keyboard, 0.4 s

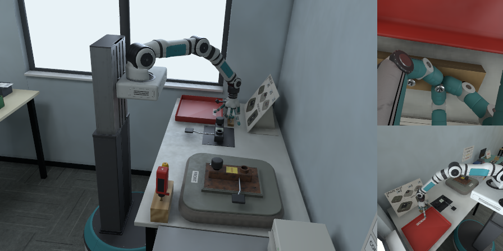R 326 929 1965, 0 100 0, 77 0 63, 3, tips 0 -9 133, 111 -36 131, 6 7 134, -7 7 134, -112 -37 130. Base. Camera 948, 2 45 89, 100 -5 0

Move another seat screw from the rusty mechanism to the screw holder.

> d3 f1 s1 x3 thumb 0 1 -1 index -3 1 3 ring 0 -1 -1 little 3 2 2
